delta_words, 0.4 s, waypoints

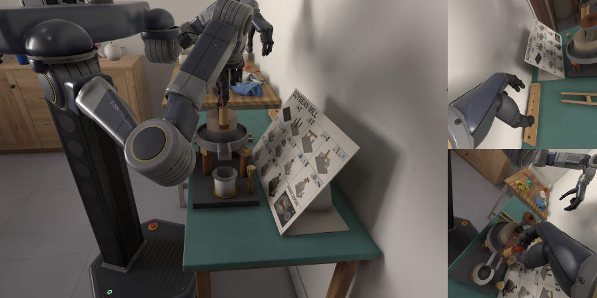R -1 250 698, 4 100 3, -8 -3 100, 9, tips 15 35 124, 24 60 125, 6 59 125, -10 43 56, -22 42 51. L 136 205 1121, 0 100 0, -62 0 78, 68, tips 15 -5 124, 24 -88 125, 6 -88 125, -10 -40 66, -22 -39 59. Base. Camera 1301, 0 51 86, 100 1 0

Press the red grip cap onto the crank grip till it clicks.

R down 7 away 1 tipaway 0 close 9t502513496i498492498m501494497r500500500l501499501 L right 0t500500500i500500500m500500500r500500500l500500500 B500500500
